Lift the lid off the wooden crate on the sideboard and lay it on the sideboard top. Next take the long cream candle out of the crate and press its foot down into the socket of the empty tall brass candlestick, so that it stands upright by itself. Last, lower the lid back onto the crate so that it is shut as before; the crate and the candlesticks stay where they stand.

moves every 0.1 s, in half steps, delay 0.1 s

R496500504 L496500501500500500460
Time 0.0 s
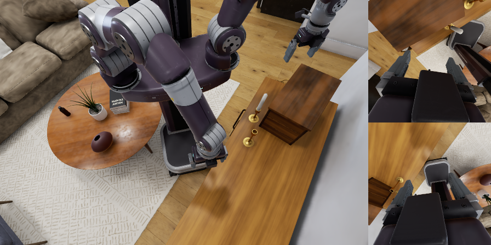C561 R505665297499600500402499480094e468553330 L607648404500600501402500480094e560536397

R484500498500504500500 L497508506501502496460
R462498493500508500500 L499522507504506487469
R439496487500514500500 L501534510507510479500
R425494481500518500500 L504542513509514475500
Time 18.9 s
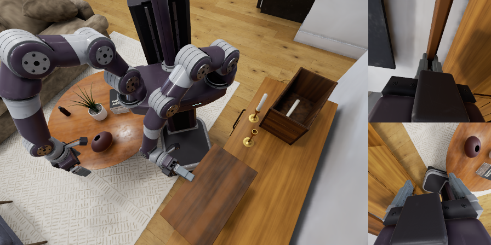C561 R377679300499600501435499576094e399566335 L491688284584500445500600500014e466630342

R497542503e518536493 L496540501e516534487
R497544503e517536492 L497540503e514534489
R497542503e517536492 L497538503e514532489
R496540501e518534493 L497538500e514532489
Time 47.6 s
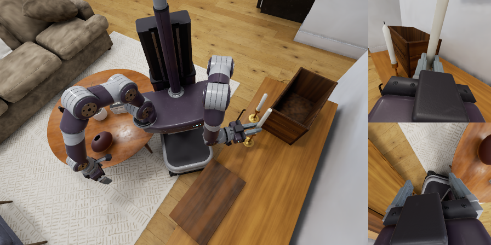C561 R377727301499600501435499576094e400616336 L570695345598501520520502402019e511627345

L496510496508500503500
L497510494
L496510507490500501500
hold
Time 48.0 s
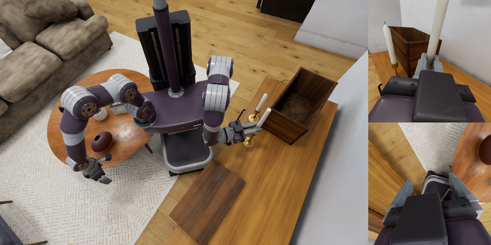C561 R377727301499600501435499576094e400616336 L570695345598500520520502402019e511628344

L496510496508500506500
L497510494
L496510507490500501500
hold
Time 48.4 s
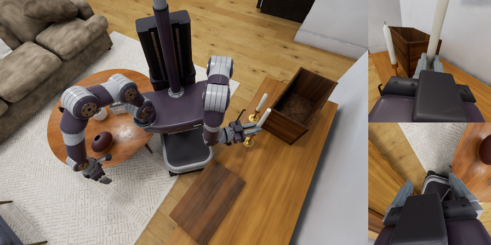C561 R377727301499600501435499576094e400616336 L570695345598500520520502402019e511628344

L497512497508500506500
hold
L496510507489500503500
L496510510482502501500
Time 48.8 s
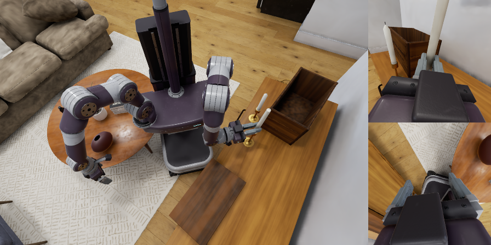C561 R377727301499600501435499576094e400616336 L570695345598500520520502402019e510629343

L497510503499500504500
L497510497508500506500
hold
hold
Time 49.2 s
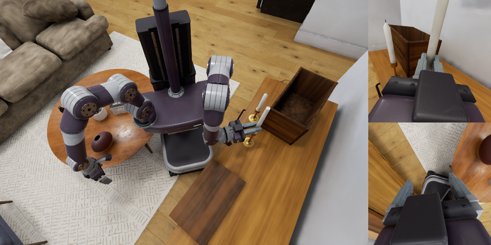C561 R377727301499600501435499576094e400616336 L570695345598500520520500402019e510628344

hold
L497512500503500506500
L499514499507498507500
L499516496511498509500
L499516496511500509500
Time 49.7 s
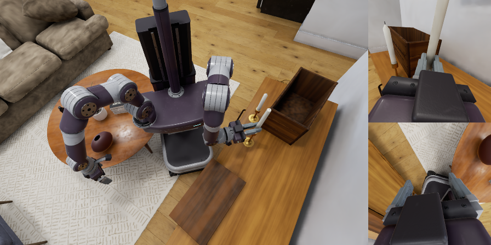C561 R377727301500600501435499576094e400616336 L570696344598500521521507402019e511628343

L499514504493500504500
L494514514473502501500
L494514514472502500500
L496514513479500501500
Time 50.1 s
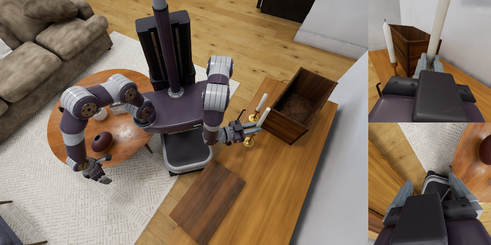C561 R377727301499600501435499576094e400616336 L569696345598501519519498402019e510628344

L499514501501498504500
L499514490523498509500
L500514489527500510500
L500514492517500509500
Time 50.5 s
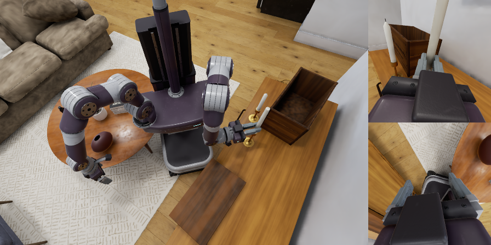C561 R377727301499600501435499576094e400616336 L570696344598501521520503402019e510628344

L499512504494500503500
L496512513476502498500
L494512514473502498500
L496514513480500500500
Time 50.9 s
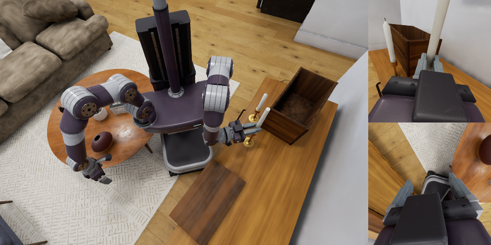C561 R377727301499600501435499576094e400616336 L569696345598501520520498402019e510629343

L499514501501500504500
L499514490523500509500
L500514489527500510500
L499514493517500509500
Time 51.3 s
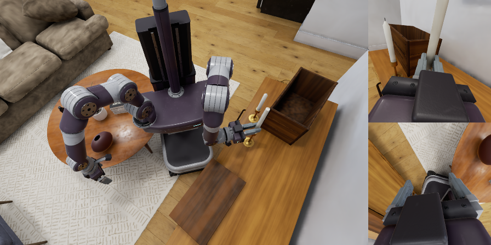C561 R377727301499600501435499576094e400616336 L570697344598501520520506402019e510629343

L499514504496500504500
L496512513477500500500
L494514514472500500500
L496514513479500501500
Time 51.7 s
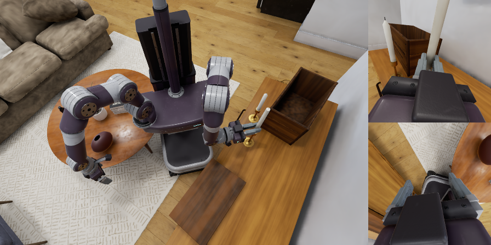C561 R377727301499600501435499576094e400616336 L570697345598501520520498402019e510629343

L497514503499500504500
L497512494514500506500
L499512496513500507500
hold
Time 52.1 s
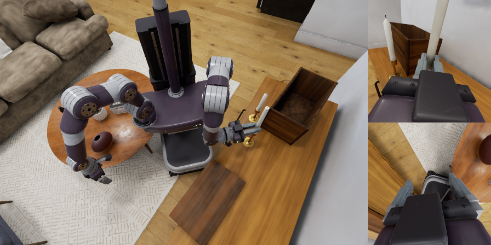C561 R377727301499600501435499576094e400616336 L569697345598501520520499402019e510629343

hold
L496512501500500503500
hold
hold
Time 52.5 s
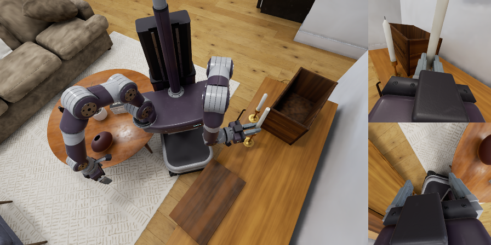C561 R377727301499600501435499576094e400616336 L570697345598501520520500402019e510629343

hold
L499514499508500506500
L499514496511500506500
L496514504494500503500
L497514511479502501500
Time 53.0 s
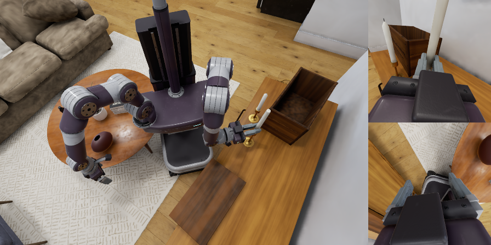C561 R377727301500600501435499576094e400616336 L570697344598501521520505402019e510630342

L497514503496500504500
L497514494515500507500
L497514500501500504500
L496514510482500501500
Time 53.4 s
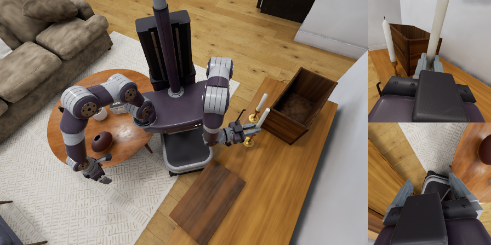C561 R377727301499600501435499576094e400616336 L570698344598501520520503402019e510630342

L497514503496500504500
L499514493515500507500
L497514500503500506500
L496512510482502501500
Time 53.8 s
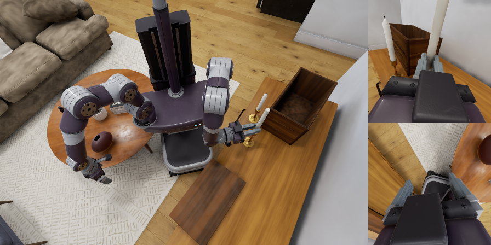C561 R377727301499600501435499576094e400616336 L570698344598501520520503402019e510630342

L497514503496500504500
L499514493515500507500
L497514500501500504500
L496514510483500500500
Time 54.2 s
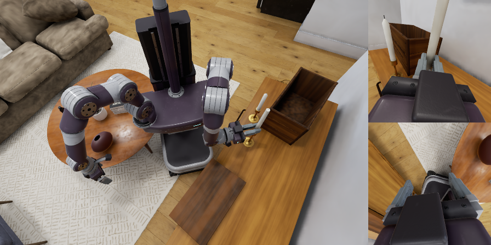C561 R377727301499600501435499576094e400616336 L570698344598501520520503402019e510630342

L497514503497500503500
L499514493515500507500
L497514500500500506500
L496514510482502501500
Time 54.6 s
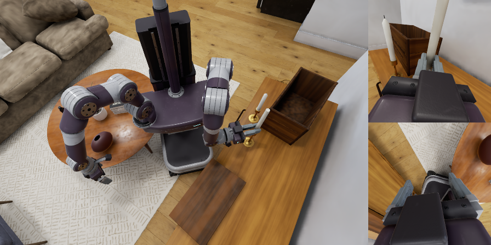C561 R377727301499600501435499576094e400616336 L570698344598501521520503402019e510630341

L497514503496502504500
L499514493517500509500
L497514500503500506500
L496514510483500500500
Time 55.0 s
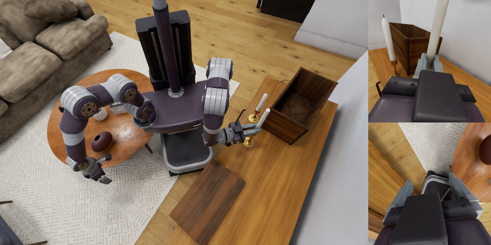C561 R377727301499600501435499576094e400616336 L570699344598501520520503402019e510630341

L496514504497500503500
L497514494515500507500
L497514500501500504500
L496512510482500501500
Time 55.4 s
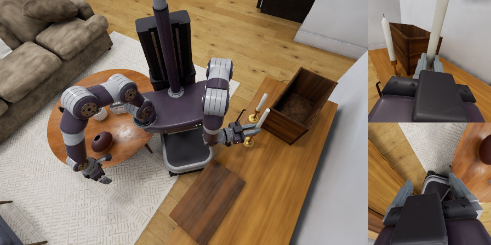C561 R377727301499600501435499576094e400616336 L570699344598501520520503402019e510631341

L497514503496500504500
L497514494515500507500
L496514501501500504500
L496514510484500501500
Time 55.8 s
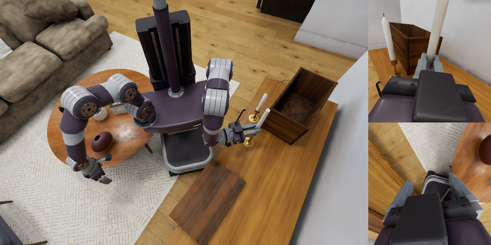C561 R377727301499600501435499576094e400616336 L570699344598501520520503402019e510631341

L496514501499500504500
L497514494515500507500
L496514501500500506500
L496514510482500501500
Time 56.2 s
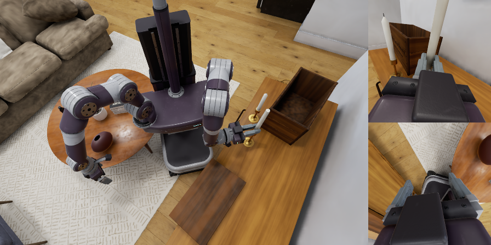C561 R377727301499600501435499576094e400616336 L570699344598501520520503402019e510631341

L496514501499500504500
L499514493517500509500
L496514501501500504500
L494514511480500500500
